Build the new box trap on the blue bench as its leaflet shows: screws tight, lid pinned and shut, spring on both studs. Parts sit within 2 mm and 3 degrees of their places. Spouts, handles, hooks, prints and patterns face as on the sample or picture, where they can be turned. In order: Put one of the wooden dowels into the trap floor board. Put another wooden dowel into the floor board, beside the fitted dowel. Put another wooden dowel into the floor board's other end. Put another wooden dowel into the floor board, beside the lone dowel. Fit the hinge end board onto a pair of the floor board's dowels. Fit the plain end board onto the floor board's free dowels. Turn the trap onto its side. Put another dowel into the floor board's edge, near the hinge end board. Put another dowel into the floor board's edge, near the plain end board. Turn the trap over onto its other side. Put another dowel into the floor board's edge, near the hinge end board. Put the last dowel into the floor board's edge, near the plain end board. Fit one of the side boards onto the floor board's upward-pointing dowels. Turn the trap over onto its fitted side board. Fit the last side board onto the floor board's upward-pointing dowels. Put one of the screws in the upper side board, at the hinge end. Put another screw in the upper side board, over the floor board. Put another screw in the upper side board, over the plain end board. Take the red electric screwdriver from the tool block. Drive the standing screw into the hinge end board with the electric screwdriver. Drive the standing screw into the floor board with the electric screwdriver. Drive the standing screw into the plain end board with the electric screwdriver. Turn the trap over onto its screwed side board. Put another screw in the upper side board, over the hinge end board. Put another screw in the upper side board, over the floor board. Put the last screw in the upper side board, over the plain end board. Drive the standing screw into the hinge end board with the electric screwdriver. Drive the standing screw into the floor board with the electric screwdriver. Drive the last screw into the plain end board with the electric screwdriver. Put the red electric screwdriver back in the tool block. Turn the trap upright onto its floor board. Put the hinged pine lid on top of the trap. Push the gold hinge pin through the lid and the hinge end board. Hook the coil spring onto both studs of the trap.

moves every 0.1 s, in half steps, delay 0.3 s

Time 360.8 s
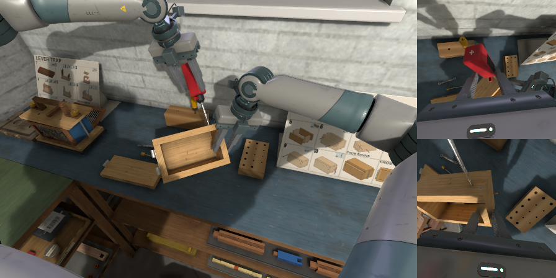C545 R502630370469595509594529518035e586565306 L483591402528595515593478470051e382524369

L489502498504510513460
L495498497503506509460
hold
hold
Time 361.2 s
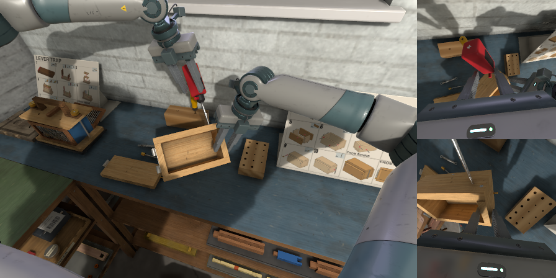C545 R503630370468594509594530517028e586566305 L482592402525596514592480467040e382524369

hold
hold
hold
hold
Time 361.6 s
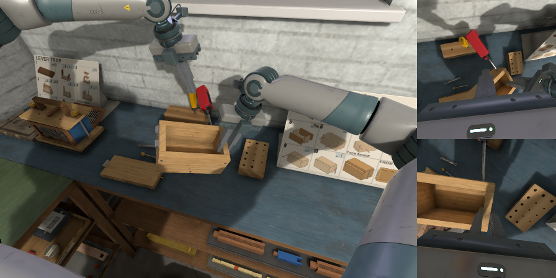C545 R504630370466594508593533514019e587566305 L482592402522596515592484465000e384523369

hold
hold
hold
hold
